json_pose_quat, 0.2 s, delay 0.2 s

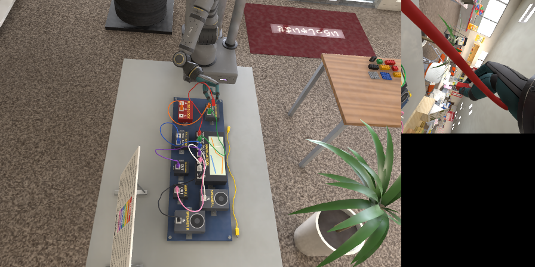R 484 15 307, 90 16 -40, -7 97 22, 2, tips 14 30 104, 14 50 105, 6 38 53. Base. Camera 1176 -144 1184, -51 10 -85, 2 99 11
{"arm": {"position": [0.484, 0.015, 0.307], "rotation": [0.537, 0.031, 0.835, 0.114], "gripper": 0.002, "thumb": [0.014, 0.030, 0.104], "index": [0.014, 0.050, 0.105], "middle": [0.006, 0.038, 0.053]}, "base": [0.000, 0.000, 0.000]}

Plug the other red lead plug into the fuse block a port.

{"arm": {"position": [0.409, -0.044, 0.251], "rotation": [0.477, -0.133, 0.869, -0.013], "gripper": 0.000, "thumb": [0.016, 0.054, 0.092], "index": [0.018, 0.025, 0.092]}}
